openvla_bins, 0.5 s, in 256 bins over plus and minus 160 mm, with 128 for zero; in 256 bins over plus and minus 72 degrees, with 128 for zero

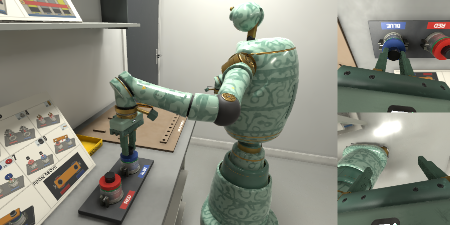R 341 -23 1529, -3 92 39, 22 -38 90, 110. L -131 119 700, -3 92 38, -46 33 -82, 27. Base. Camera 1331, 3 -92 -39

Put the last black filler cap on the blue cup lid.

128 128 128 128 128 128 255 128 128 128 128 128 128 90 128 128 128
